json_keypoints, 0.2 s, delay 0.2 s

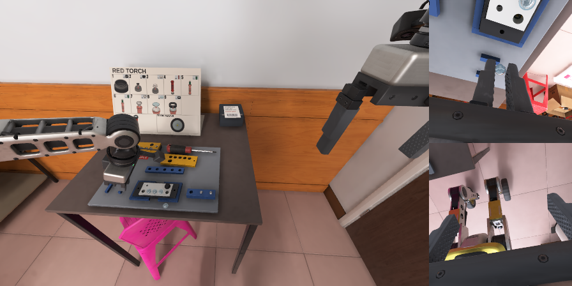R 301 -206 313, 0 0 -100, 0 -100 0, 110. L 374 294 64, -3 35 -93, -100 -9 0, 14. Base. Camera 124 5 460, 75 5 -66, 6 -100 0
{"right": {"points": [300.9, -205.8, 433.2, 300.8, -140.7, 313.2, 300.7, -270.7, 313.1]}, "left": {"points": [378.6, 251.9, 176.3, 357.4, 292.8, 64.2, 391.4, 296.1, 64.1]}, "base": [0.0, 0.0, 0.000]}

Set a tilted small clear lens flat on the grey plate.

{"right": {"points": [300.7, -205.5, 433.5, 300.7, -140.4, 313.5, 300.5, -270.4, 313.5]}, "left": {"points": [374.5, 248.9, 154.1, 357.8, 298.5, 44.9, 389.8, 298.9, 44.9]}, "base": [-0.2, 0.0, 0.000]}
